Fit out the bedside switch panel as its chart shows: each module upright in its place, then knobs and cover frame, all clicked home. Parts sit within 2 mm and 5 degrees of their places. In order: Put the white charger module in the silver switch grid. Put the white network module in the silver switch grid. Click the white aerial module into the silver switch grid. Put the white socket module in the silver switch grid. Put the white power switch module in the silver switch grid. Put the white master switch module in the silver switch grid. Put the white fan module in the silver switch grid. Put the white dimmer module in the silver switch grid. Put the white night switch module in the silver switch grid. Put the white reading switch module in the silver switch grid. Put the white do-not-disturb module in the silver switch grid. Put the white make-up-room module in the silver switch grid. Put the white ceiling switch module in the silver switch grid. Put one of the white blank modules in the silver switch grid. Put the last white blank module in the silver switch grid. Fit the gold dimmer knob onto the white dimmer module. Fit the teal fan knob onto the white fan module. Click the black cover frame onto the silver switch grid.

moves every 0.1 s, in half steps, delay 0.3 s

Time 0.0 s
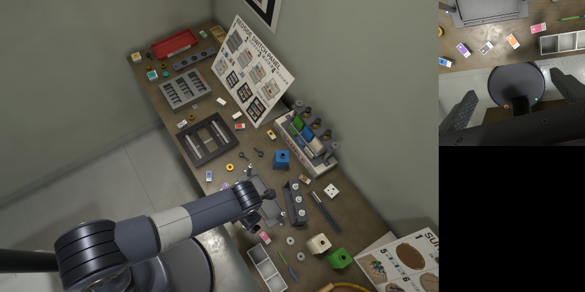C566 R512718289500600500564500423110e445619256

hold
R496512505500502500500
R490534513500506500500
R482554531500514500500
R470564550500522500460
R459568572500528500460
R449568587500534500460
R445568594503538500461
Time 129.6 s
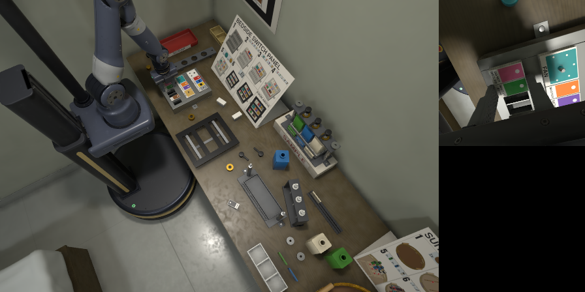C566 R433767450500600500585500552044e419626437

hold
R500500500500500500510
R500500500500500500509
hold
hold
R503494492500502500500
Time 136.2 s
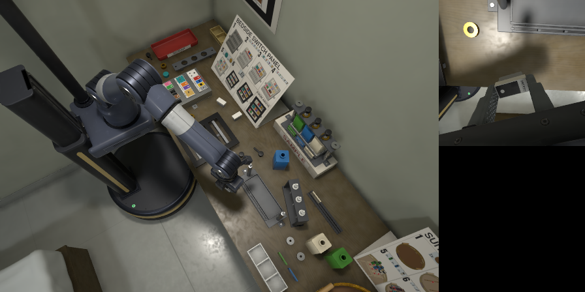C566 R500747325500600500575500433044e442643367

R440500610502552501500
R440506610502552501500
R441510608502550501500
R441512608500550500500
R440514613500552500500
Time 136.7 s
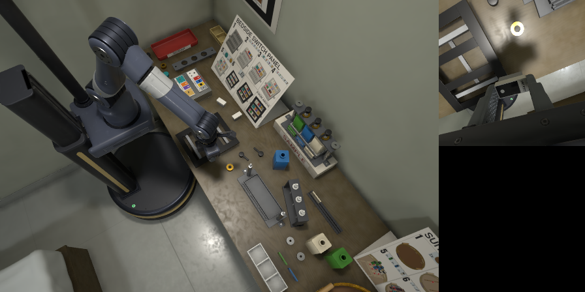C566 R484744355500600499534499406044e429627385

R439518611503552500500
R441518608503550500500
R440520610503552500500
R443520610502552501500
R443520610502550501500
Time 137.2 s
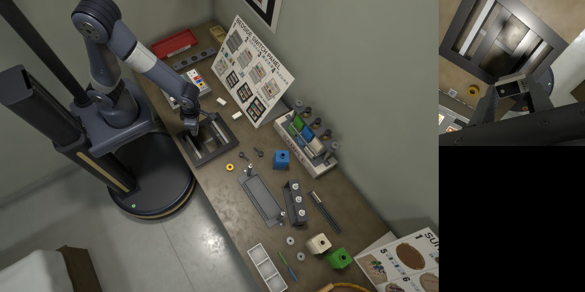C566 R468747385500600499487499401044e419621398

R443520610503550500500
R440520610503552500500
R442518607502550501500
R449516594502544501500
R461514578503536500500
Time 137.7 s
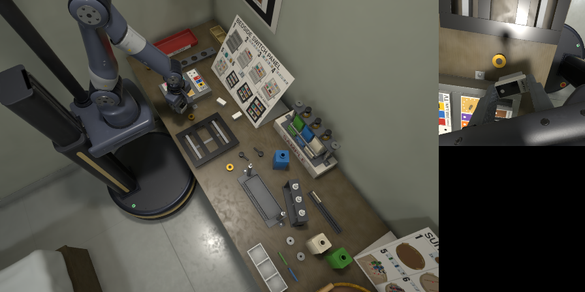C566 R450754419500600499438500422044e413619412

R472512554503526500500
R484510531502514501500
R494506515502506501500
R498502509502504501500
hold
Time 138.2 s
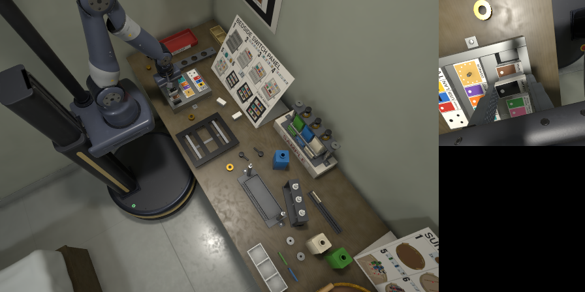C566 R440757438501600499416500445044e412620421

hold
hold
R502512497
R502526494
R502536494
R501540496
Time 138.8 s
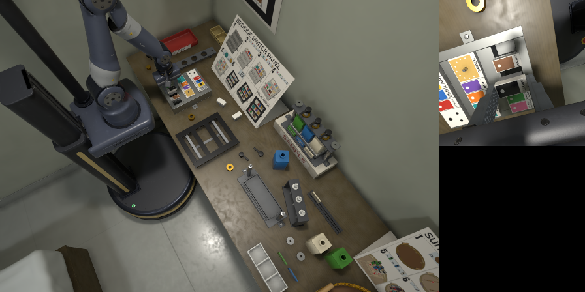C566 R439758441500600500414500448044e413620423

R501538498
R501532498
R501516498
R500502500
R498500499
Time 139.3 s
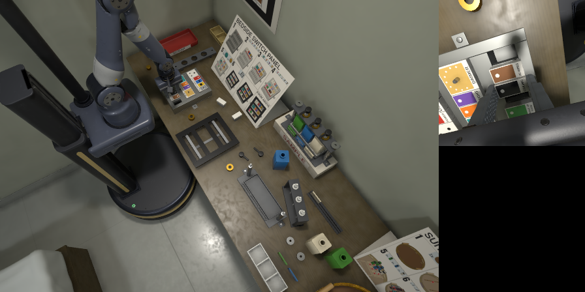C566 R439767440499600500414500448044e423626429

hold
hold
R501500498500500500510
R501500498500500500509
hold
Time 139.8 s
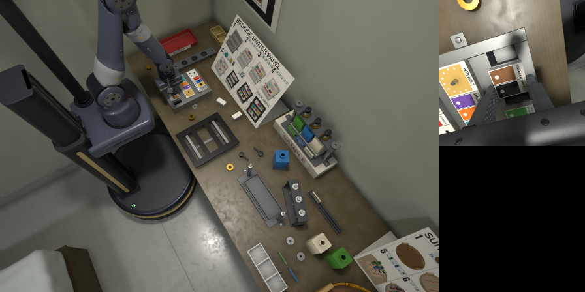C566 R439768440500600500414500448044e424626430

R498500499
R503488500500504500500
R511470498500508500500
R528460496500516500500
R548462493500528500500
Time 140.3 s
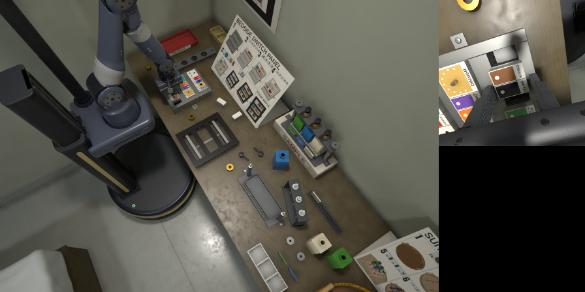C566 R439768440500600500414500449053e424626430

R566474492500540500504
R580484493500550500500
R590494493500556500500
R590502490498556499500
R590508490498556499500
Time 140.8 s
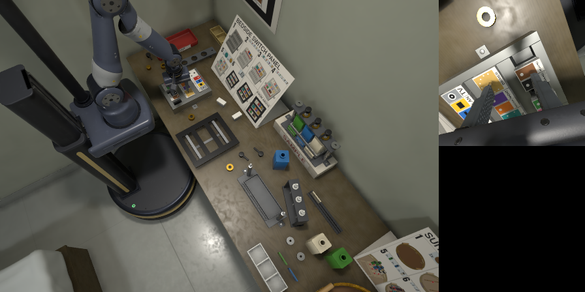C566 R451759439500600500404500472057e420623423

R590512490500554500500
R590514490500554500500
R592516491498556499500
R582516491500552497500
R573516493500544497500
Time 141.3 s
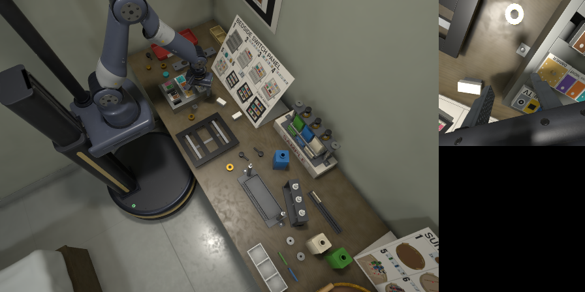C566 R476761436499600500403499525057e433629422

R552512494500532500500
R532510497500520500500
R515506496501510498500
R506504499500504497500
R503502500
